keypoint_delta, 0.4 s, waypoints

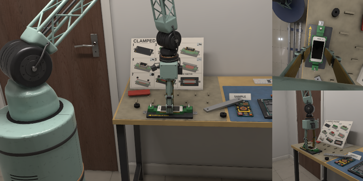R 122 756 1429, 0 100 0, 14 0 99, 69. Base. Camera 801, -3 42 91, 100 6 0

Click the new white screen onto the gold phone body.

R500495500 B500500500
